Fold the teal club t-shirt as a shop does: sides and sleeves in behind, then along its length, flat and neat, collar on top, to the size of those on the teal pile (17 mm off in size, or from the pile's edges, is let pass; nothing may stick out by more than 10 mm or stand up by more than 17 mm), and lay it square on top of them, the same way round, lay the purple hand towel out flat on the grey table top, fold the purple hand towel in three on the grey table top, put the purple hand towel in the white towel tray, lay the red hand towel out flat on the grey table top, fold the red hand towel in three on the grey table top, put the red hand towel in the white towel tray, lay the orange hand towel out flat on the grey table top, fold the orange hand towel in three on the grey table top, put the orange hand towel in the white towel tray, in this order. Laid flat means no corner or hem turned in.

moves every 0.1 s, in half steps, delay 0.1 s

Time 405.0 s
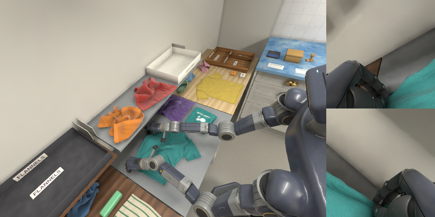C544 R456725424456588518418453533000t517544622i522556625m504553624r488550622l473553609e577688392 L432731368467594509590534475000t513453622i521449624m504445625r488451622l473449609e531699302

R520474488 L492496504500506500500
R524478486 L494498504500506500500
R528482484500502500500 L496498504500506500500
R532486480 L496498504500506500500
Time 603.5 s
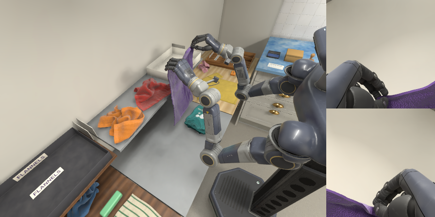C544 R535594470410531530470405510000t515547622i521554625m504556625r488549622l473551609e621674459 L503595422437531571521595477000t515458623i521443626m504443625r487448622l473447610e545676350

B482521500
B475529500
B469536500
B463541500
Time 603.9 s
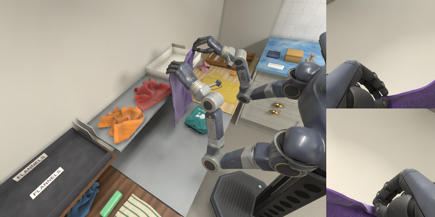C544 R537594458410531529471405510000t515547622i521554625m504556625r488549622l473551609e623674443 L505594409437531571520595477000t515458623i521443626m504443625r487448622l473447610e547676334

B460545499
Rt502510496 B459547499
B459547500
B460546500
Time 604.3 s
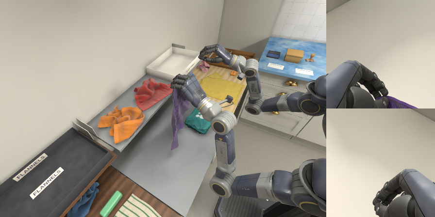C544 R541594431410531530471405510000t515547621i521555625m505553624r488549622l473551609e627674416 L509594382437531571520595477000t515458623i521443625m504443625r487448622l473447610e551676308

Rr500502500l500502500 Lt501495498i500506498m500501499 B462543500
Lt501493498i499507498m500502500 B467537500
Rr500501500 Lt502491496i499508497m500502499 B473530500
Rt502504499i500493498m500499500 Lt502489496i499509497m500503499 B480523500
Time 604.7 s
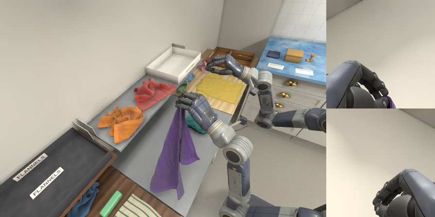C544 R544594405410531530470405509000t515547622i521555625m505553624r488551621l473553609e630674394 L511594357437531571520595477000t515458623i521443626m504444625r487448622l473447610e554676285

Rt500495502i500498500m499501501 Lt501493498i500507498m500501500r500501500 B487515500
Rt500496501 Lt501495499i500506499
Rm500499500
Ri500497499m500499500 Lt501493498i499507498m500502499r500501500l500501500
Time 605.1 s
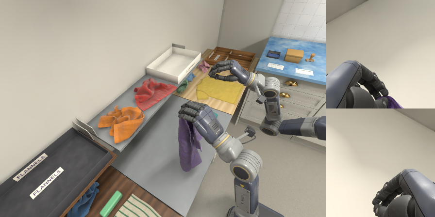C544 R544594400410531530470405510000t514543623i521554626m504554625r488551621l473553609e631674389 L512594351437531571521595477000t515459624i521444626m504444625r487449622l473447610e554676280

Rt501506498i500494498m500498499 Lt502490497i499508497m500503499
Rt502514495i499491496m500497498 Lt502488496i499509497
Rt502512496i499492497 Lt502487495i499510496m500503499r500501500l500501500
Rt501501500i500498499m501500500 Lt502485494i499511496m500504498
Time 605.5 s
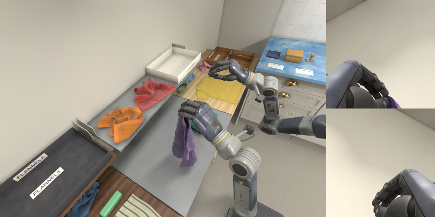C544 R545594400410531530471405510000t514546622i521553625m504552624r488551621l473553609e631674389 L512594352437531571520595477000t515458624i521444626m504445625r487450622l472448610e554676280

Rt501497501i500499500m500501501 Lt503483493i499512495
Lt503483493
Rt501499500
Ri500498499
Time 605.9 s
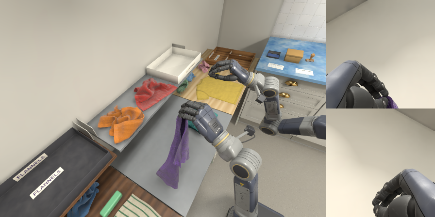C544 R545594400410531530470405510000t514543623i521554626m504554625r488551621l473553609e631674389 L512594352437531571520595477000t514458624i521444626m504446625r487450622l472449610e554676280

Rt501501499i500498499m500499499
Rt501505498i500496498m500498499
Rt501501500i499498499m500499500
hold
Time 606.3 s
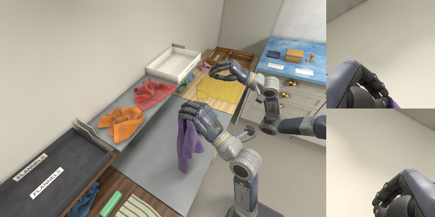C544 R545594400410531530470405510000t514544623i521553625m504553625r488551621l473553609e631674389 L512594352437531571520595477000t514458623i521445626m504446625r487450622l472449610e554676280

hold
hold
hold
hold
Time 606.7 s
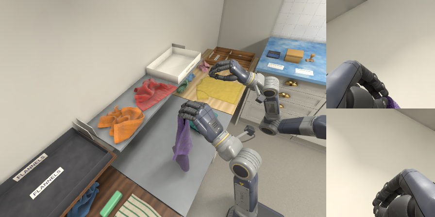C544 R545594400410531530470405510000t514543623i521553625m504553625r488551621l473553609e631674389 L512594352437531571520595477000t514458623i521445626m504446625r487450622l472449610e554676280

hold
hold
hold
hold
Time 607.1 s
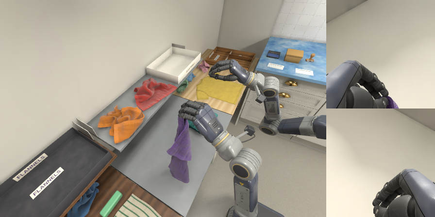C544 R545594400410531530470405510000t514543623i521553625m504553625r488551621l473553609e631674389 L512594352437531571520595477000t514458623i521445626m504446625r487450622l472449610e554676280

hold
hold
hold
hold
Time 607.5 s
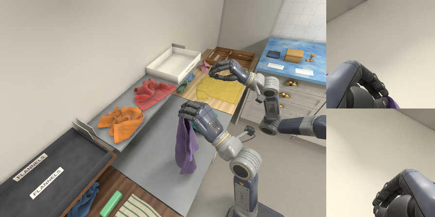C544 R545594400410531530470405510000t514543623i521553625m504553625r488551621l473553609e631674389 L512594352437531571520595477000t514458623i521445626m504446625r487450622l472449610e554676280

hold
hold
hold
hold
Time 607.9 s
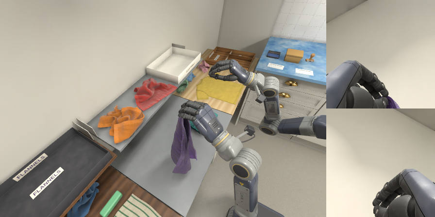C544 R545594400410531530470405510000t514543623i521553625m504553625r488551621l473553609e631674389 L512594352437531571520595477000t514458623i521445626m504446625r487450622l472449610e554676280

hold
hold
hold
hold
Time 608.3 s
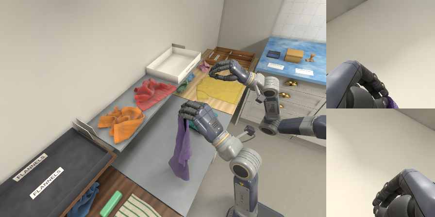C544 R545594400410531530470405510000t514543623i521553625m504553625r488551621l473553609e631674389 L512594352437531571520595477000t514458623i521445626m504446625r487450622l472449610e554676280

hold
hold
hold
R512524500498498496500 L502514498498500498500
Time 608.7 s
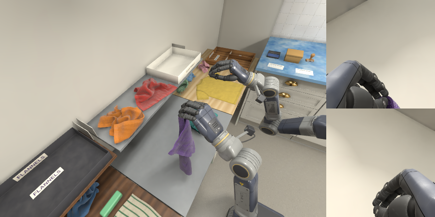C544 R545594400410531530470405510000t514543623i521553625m504553625r488551621l473553609e631674389 L512594352437531571520595477000t514458623i521445626m504446625r487450622l472449610e554676280

R522550502498496490500t501499501i501500500m500502500r500502500l500502500 L500528500494500496500
R526560504498494490500t501495501i500504500m500505500r500506500l500506500 L500532502492500494500
R526558504496494490500t501493501i500505500m500505500r500508500 L500532504494500494500
R524558502496494488500t501490500i500508500m500507500r500509500l500509500 L498534504494500494500
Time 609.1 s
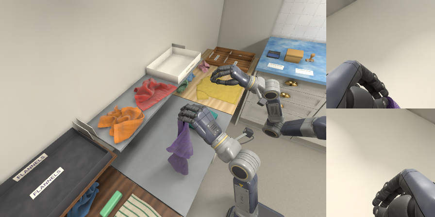C544 R549605401411537526464407511000t515540624i521555625m504556625r488554621l473557609e640681386 L512600352438536570524593473000t514458623i521445626m504446625r487450622l472449610e557678279

R520556500498494488500t500495500i500504500m500503500r500505500l500505500 L496536504492500494500t503486495i499510497
R516556498498494490500t500493500i500506500m500506500r500506500l500507500 L494536504492500494500t502492498i500507498m500502500
R514554494496494490500 L494536506494500494500t502494498i500506498m500501500
R512554494498494488500t500494500i500505500m500506500r500505500l500505500 L490536508494498492500t502493498i500507498r500501500l500501500
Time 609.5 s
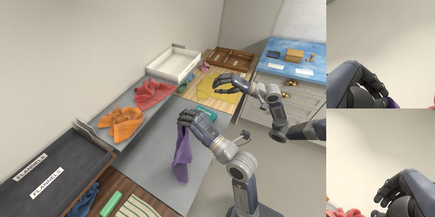C544 R553620401414546521456411511017t515531624i521563625m504563625r488564621l473566609e648686381 L511610354440543568528590467000t514458624i521445626m504445625r487450622l472449610e559681277

R510554494498492488500i500504500r500504500l500504500 L488536510492498492500m500502499
R510554494498490488500t500496500i500504500m500504500r500504500l500504500 L484538514492498494500
R510552494498490488500t500496500i500504500m500504500r500504500l500504500 L478538516492496494500t502492497
R508552494498492488500i500503500r500503500l500503500 L474538518492496492500
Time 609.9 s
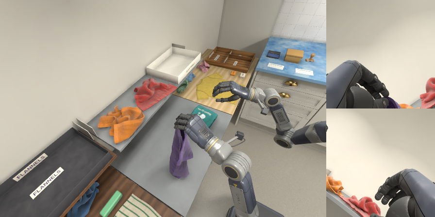C544 R555631400416553515448415509026t515526624i521567625m504568625r488568621l473570609e653690376 L507618357441550564533587463000t514459624i522445626m504446625r487451622l472449610e560682277

R508550494498492490500t500496500i500504500m500504500r500504500l500504500 L472538520492498492500
R508550494498490490500 L472536522492498492500
R508550494498490488500t500495500i500504500m500504500r500504500l500504500e518506488 L472536522492498494500
R506550496500490488500 L472536520492496494500
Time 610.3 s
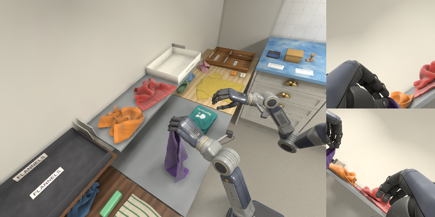C544 R557644398421560508440420506036t515522624i521572625m504573625r487573621l472575609e657692371 L500628362444558559540582458000t514459624i522446626m504446625r487451622l472449610e560681278

R506550496500490490500i500503500m500503500r500503500l500503500 L474538518492496492500
R506548496498492490500 L478536516494496492500
R504550494500492490500t500498500i500502500m500502500r500502500l500502500 L480534516494496494500
R502548492500490490500 L480534516494498494500
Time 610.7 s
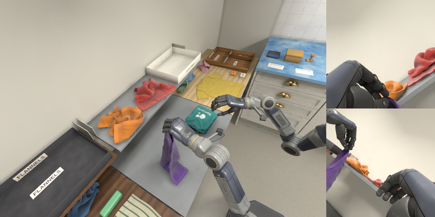C544 R558654398425566503434425503041t515519624i521575625m504575625r487576621l472578609e660694367 L495636366445564554545577455000t514459624i522446626m504446625r487451622l472449610e560681279

R500548490500490490500t500498500i500502500m500502500r500502500l500502500 L478534516494496494500
R500546490500492490500 L478534516494496494500
R500548488500492490500t500498500i500502500m500502500r500502500l500502500 L480532516494496494500
R498546488500490492500 L482532514494496494500
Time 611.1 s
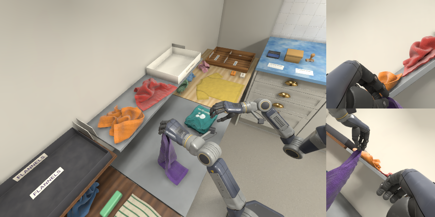C544 R558665396430571498429430498045t515517624i521577625m504577625r487578621l472580609e660695363 L490644370447569550550573453000t514459624i522446626m504446625r487451622l472449610e559679281

R496546486500490492500t501497500i500502500m500502500r500502500l500502500 L482532514494496494500
R496546486502492490500 L482532514494496494500
R496542486502492490500 L482528512496496494500
R498526492 L490516506498498496500
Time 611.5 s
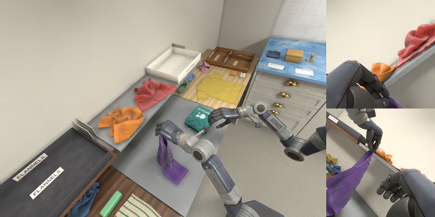C544 R557676393435576494425435492050t515514624i521579625m504579625r487580621l472582609e661696361 L486651373449574545555568451000t514459624i522446626m504446625r487451622l472449610e559678284

hold
L502498498
hold
hold
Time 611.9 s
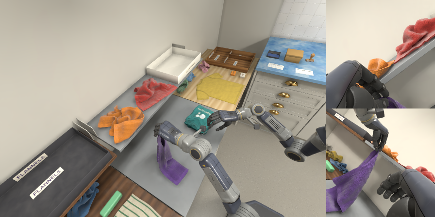C544 R557678393436577493424436491050t515514624i521579625m504580625r487580621l472582609e661696361 L485653374450574544556567451000t514459624i522446626m504446625r487451622l472449610e559678284

L502498498
hold
hold
hold
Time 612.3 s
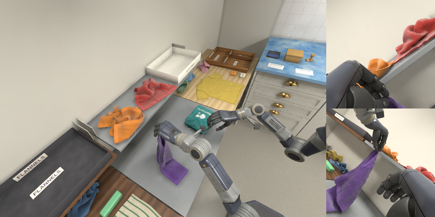C544 R557678393436577493424436491050t515514624i521579625m504580625r487580621l472582609e661696361 L485653374450574544556567451000t514459624i522446626m504446625r487451622l472449610e559678284

hold
hold
hold
hold
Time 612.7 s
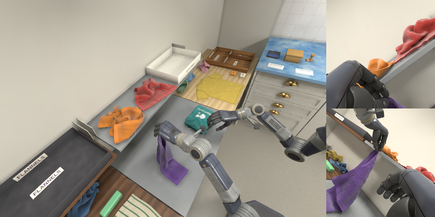C544 R557678393436577493424436491050t515514624i521579625m504580625r487580621l472582609e661696361 L485653374450574544556567451000t514459624i522446626m504446625r487451622l472449610e559678284

hold
hold
hold
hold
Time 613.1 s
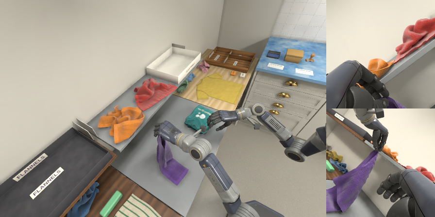C544 R557678393436577493424436491050t515514624i521579625m504580625r487580621l472582609e661696361 L485653374450574544556567451000t514459624i522446626m504446625r487451622l472449610e559678284

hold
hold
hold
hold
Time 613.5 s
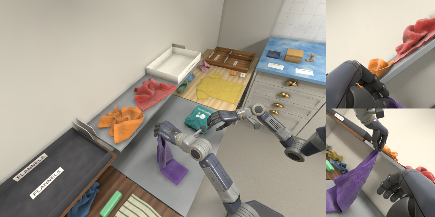C544 R557678393436577493424436491050t515514624i521579625m504580625r487580621l472582609e661696361 L485653374450574544556567451000t514459624i522446626m504446625r487451622l472449610e559678284

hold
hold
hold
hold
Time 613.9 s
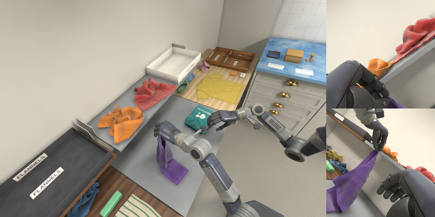C544 R557678393436577493424436491050t515514624i521579625m504580625r487580621l472582609e661696361 L485653374450574544556567451000t514459624i522446626m504446625r487451622l472449610e559678284

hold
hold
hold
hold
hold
